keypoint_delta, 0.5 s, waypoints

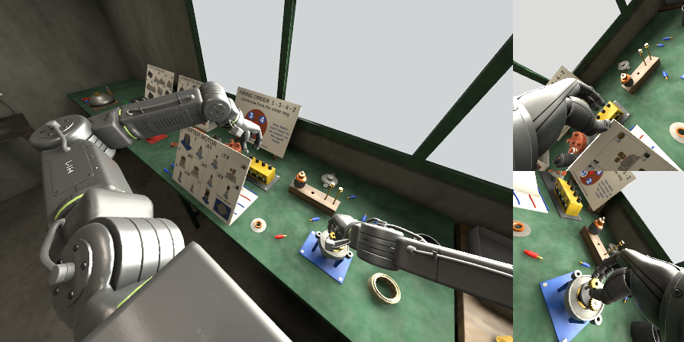R 233 504 230, 0 100 0, 13 0 99, 14, tips 11 27 104, 20 53 105, 6 54 105, -8 36 47, -18 35 42. L -18 345 454, 0 100 0, -76 0 -65, 25, tips 13 -21 104, 20 -58 105, 5 -58 105, -8 -34 56, -18 -33 50. Base. Camera 662, 0 70 71, 100 0 0

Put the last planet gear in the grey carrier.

R500522498500499514496499486t502512497i499494498m499494497r500499501l500500500 L500500500504500503497500497t500500500i500500500m500501500r500500500l500500499 B500500500
